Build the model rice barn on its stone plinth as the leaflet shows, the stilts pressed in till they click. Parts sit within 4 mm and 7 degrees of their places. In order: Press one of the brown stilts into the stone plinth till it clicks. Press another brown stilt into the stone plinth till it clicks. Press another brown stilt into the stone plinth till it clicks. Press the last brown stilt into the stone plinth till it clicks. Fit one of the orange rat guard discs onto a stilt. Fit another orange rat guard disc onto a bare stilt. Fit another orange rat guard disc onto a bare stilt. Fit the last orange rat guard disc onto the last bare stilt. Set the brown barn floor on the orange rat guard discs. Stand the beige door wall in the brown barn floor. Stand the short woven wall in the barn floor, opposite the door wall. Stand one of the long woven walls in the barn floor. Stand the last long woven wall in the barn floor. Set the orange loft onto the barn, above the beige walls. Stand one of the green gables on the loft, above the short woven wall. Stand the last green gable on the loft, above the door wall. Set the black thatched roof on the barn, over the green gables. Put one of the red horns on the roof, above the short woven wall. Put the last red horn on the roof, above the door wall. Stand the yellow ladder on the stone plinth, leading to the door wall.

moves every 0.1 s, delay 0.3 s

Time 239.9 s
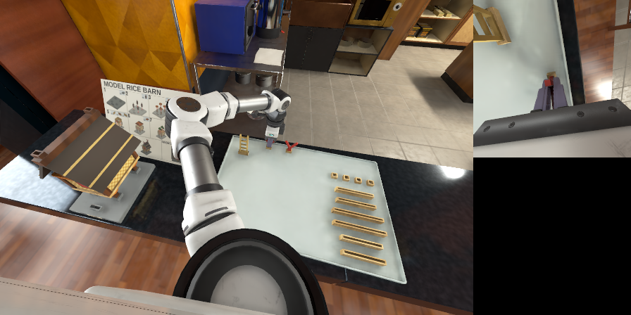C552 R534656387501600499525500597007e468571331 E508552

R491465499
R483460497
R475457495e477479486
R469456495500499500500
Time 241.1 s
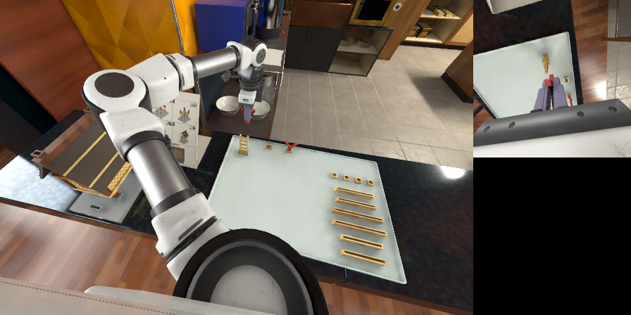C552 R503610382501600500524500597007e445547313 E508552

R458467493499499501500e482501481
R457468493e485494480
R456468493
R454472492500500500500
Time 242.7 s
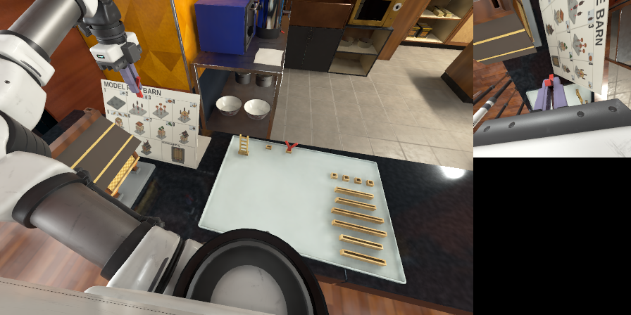C552 R419575368501600500523500597007e424541281 E508552

R449497491
R455501492
R464506494
R478514497
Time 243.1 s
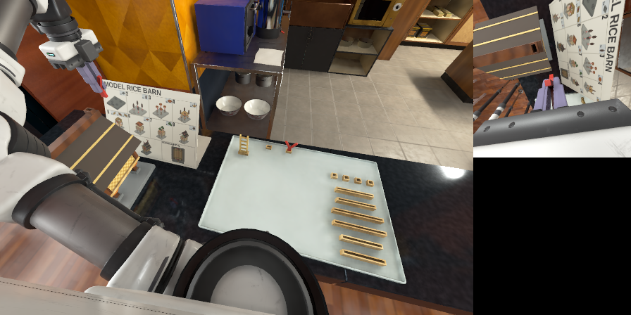C552 R396573363501600500522500597007e424542283 E508552

R489517499
R496512500
hold
hold
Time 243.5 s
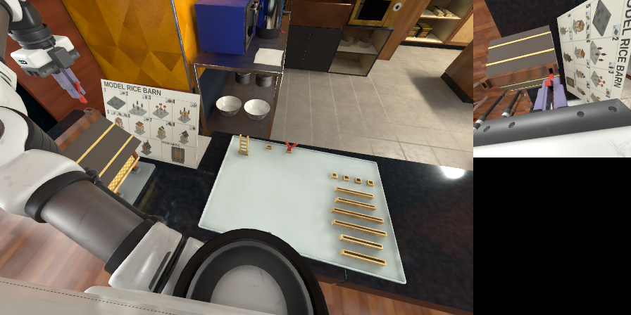C552 R386578362501600500522500597007e424545284 E508552

hold
R500504500
R500509500
R500511500
R500510500
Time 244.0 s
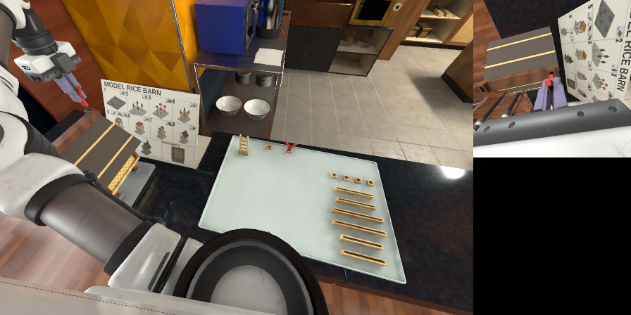C552 R386579362500600500522500597007e423546284 E508552

R500509500
R500509500
R500506500
hold
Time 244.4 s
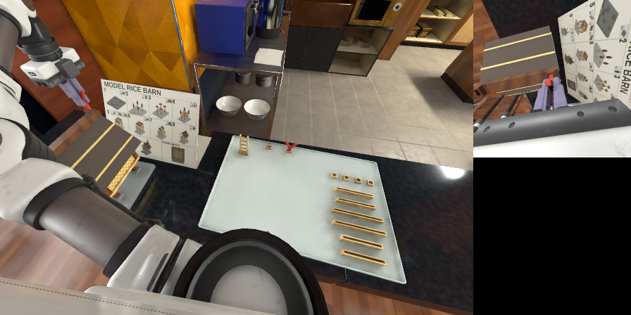C552 R386583362500600500522500597007e422548282 E508552

hold
R500501500500500499517
hold
hold
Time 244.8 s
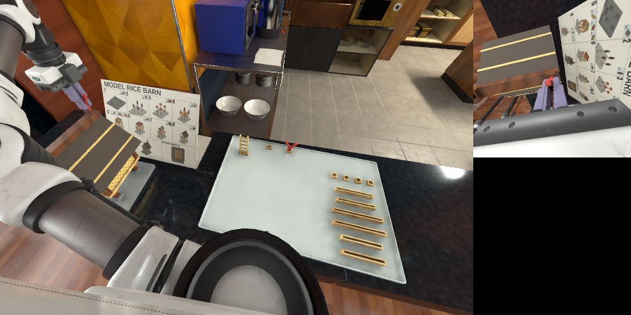C552 R386585362500600500522500597007e421549282 E508552

hold
R500500500
hold
R500493500
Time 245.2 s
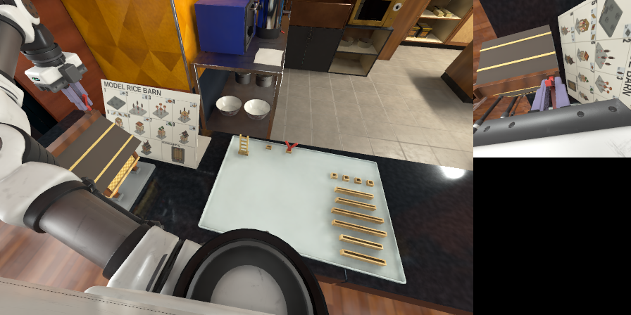C552 R386586362501600500522499597025e421549282 E508552

R500483500
R500474500
R500469500
R502469500
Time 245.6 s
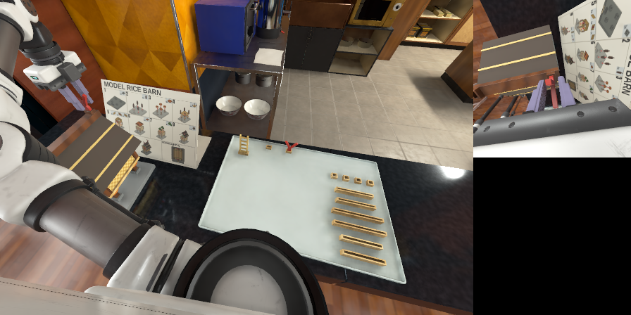C552 R386582362501600500522499597024e422547283 E508552

R503473500
R511481501
R522490503
R532498504
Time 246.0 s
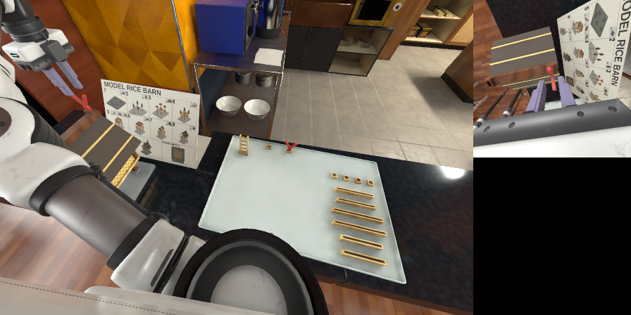C552 R386570362501600500522499597024e427542288 E508552

R537503504
R541510505500501500500
R545516506
R547522506
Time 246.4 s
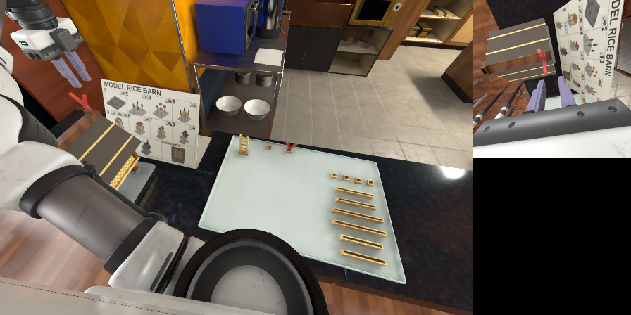C552 R398568363501600500522500597024e426540283 E508552

R549523506
R550523506
R550524506
R550524506
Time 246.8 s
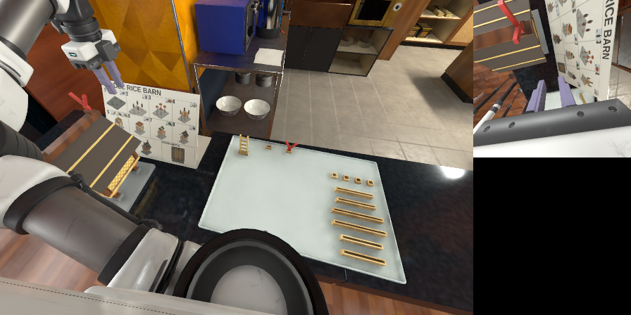C552 R418576366500600500523500597024e423541279 E508552

R550524506
R550523506
R550523506500501500500
R550524506
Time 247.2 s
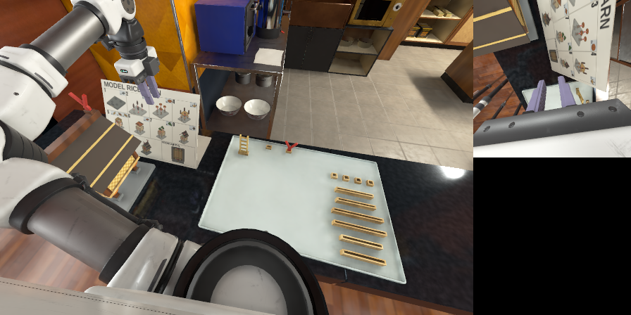C552 R440586368500600500523500597024e423544281 E508552

R551524506
R550523506
R550523505
R550523505
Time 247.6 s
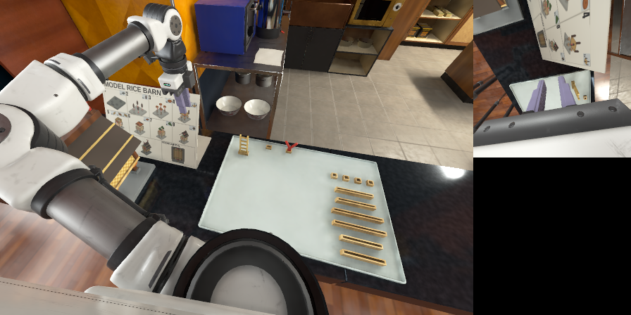C552 R461596371500600500524500597024e426546289 E508552

R550523506
R550523506
R551524506
R551524505
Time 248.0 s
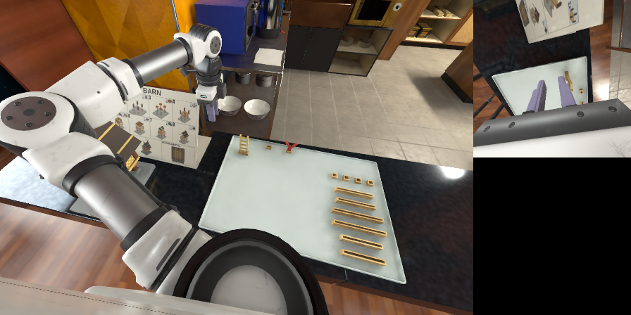C552 R483606373500600500524500597024e432548299 E508552

R550523505501501500500
R550523506
R550523506
R550524506
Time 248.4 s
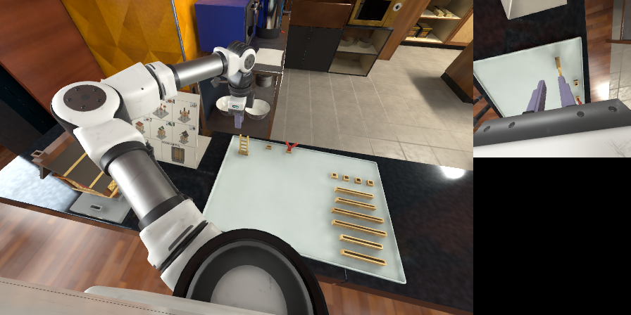C552 R504617375500600500524500597024e442551312 E508552

R550523505
R550523505
R550524505
R549524505500501500500
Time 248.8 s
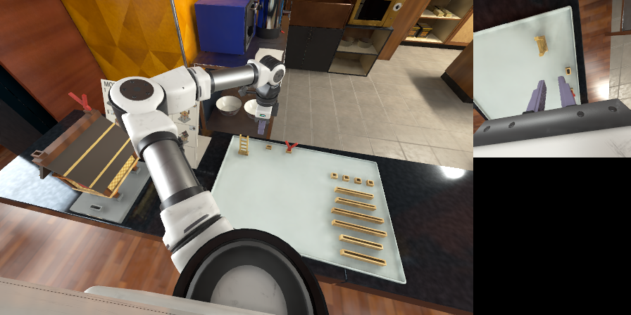C552 R526627378500600500524500597024e456556323 E508552

R546523505
R540519505
R530515503
R518509502
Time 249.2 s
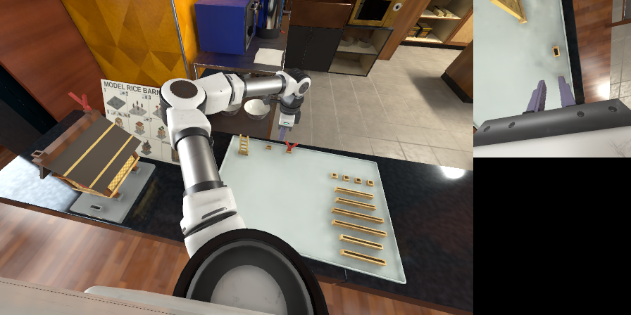C552 R547637380500600499525501597024e473563332 E508552

hold
R501500500
hold
hold
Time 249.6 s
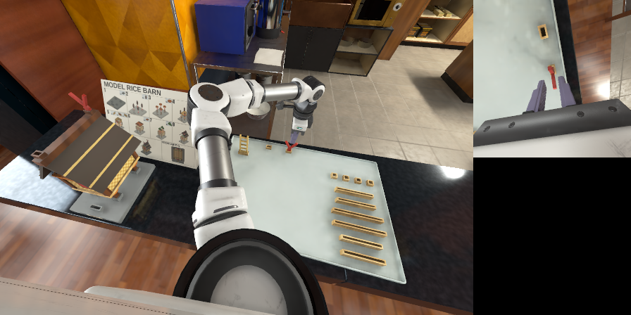C552 R556641381500600500525500597024e481566335 E508552

R500510500e500509501
R500521500500500499500
R500528500
R499527500
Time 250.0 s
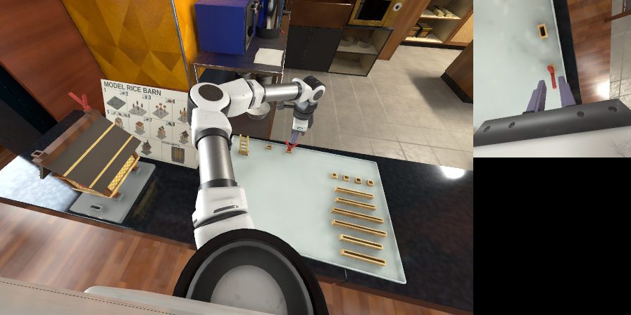C552 R556643382500600500525500597024e481567335 E508552

R500522499
R500515500
R500508500
hold
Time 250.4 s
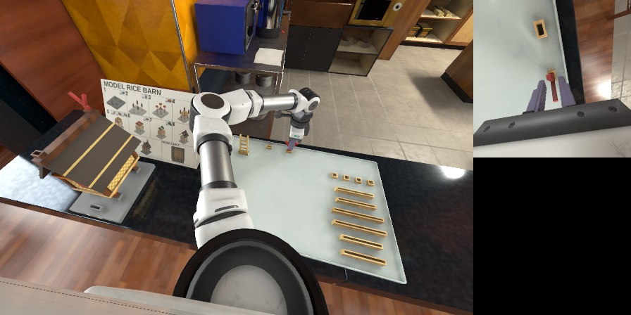C552 R556653381501600500525500597024e481573335 E508552

R500500500
R500500500500500500476
hold
hold
hold
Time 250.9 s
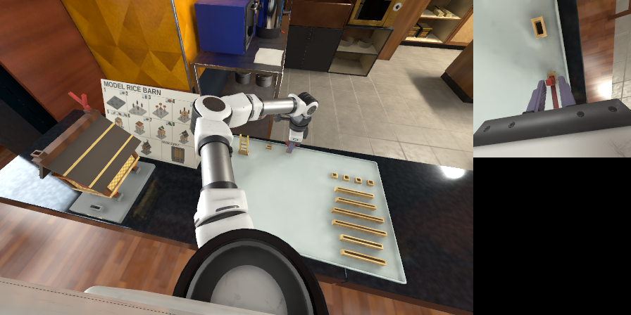C552 R556656381501600500525500597024e481574335 E508552

hold
hold
hold
hold
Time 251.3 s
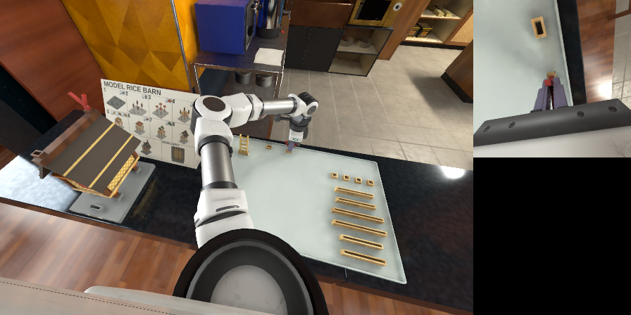C552 R556656381501600500525500597007e481574335 E508552

R500491500
R499481500
R493472498
R486467495
R474465491
R463466488
